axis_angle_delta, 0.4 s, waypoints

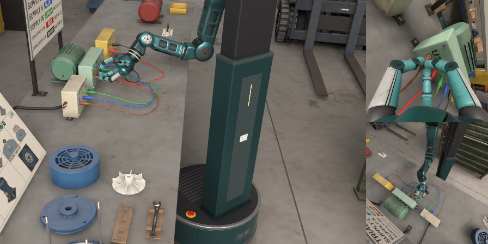R 267 464 62, 55 65 -52, 83 -36 43, 4, tips 0 -14 151, 2 1 146, -12 7 151. Base. Camera -1280 1260 815, 67 -55 -49, -61 -79 5

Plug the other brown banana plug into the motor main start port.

position: 0.2 0.2 0.0; rotation: 0.72 -0.63 -0.29 0.2; gripper: 0.8; thumb: 0.0 -0.2 0.0; index: 0.3 0.2 0.0; middle: -0.1 0.1 0.0
base: 0.0 0.0 0.0
